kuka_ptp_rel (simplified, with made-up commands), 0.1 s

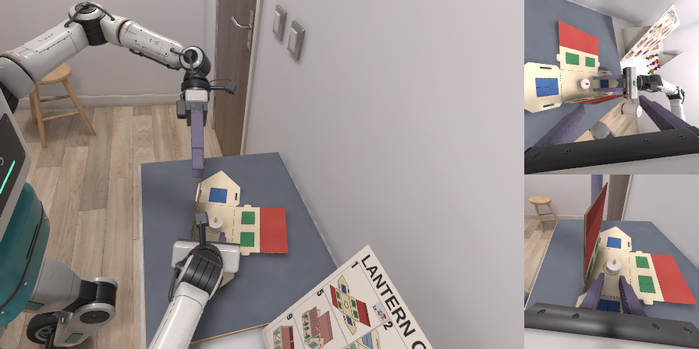R joints 78 41 -94 104 -84 32 -22, 491 19 30, 20 75 -63, 97 -25 0, 34. L joints 113 54 -112 96 -31 61 21, 463 109 179, -6 -76 -64, -5 -64 77, 128. Torso joints 249. Camera 412 -449 679, 26 70 -67, 96 -24 13

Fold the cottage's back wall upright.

L: PTP_REL {A1 0.07, A2 0.14, A3 0.01, A4 0.01, A5 0.00, A6 0.15, A7 -0.02}
